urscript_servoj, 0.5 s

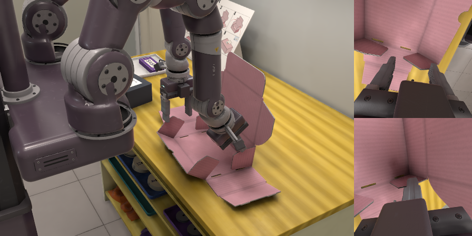R joints -10 25 68 83 0 -31 -81, 464 -117 85, 57 10 -81, 82 -1 57, 0. L joints -12 42 27 102 2 10 -79, 395 113 90, -1 0 -100, -100 -1 1, 70. Torso joints 788. Base. Camera -151 -862 737, 42 75 -51, 87 -49 -1
servoj([-0.1772, 0.4317, 1.1839, 1.4462, 0.0040, -0.5405, -1.4174]) # right
rq_move(255) # right
servoj([-0.2180, 0.7307, 0.4665, 1.7779, 0.0382, 0.1786, -1.3800]) # left
rq_move(65) # left
set_torso([0.788])
set_base([0.000, 0.000, 0.0000])

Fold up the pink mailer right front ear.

servoj([-0.1761, 0.4328, 1.1829, 1.4463, -0.0025, -0.5353, -1.4059]) # right
servoj([-0.2001, 0.8195, 0.4228, 1.6556, 0.0208, 0.2451, -1.3788]) # left
rq_move(66) # left
set_base([0.000, 0.000, -0.0002])
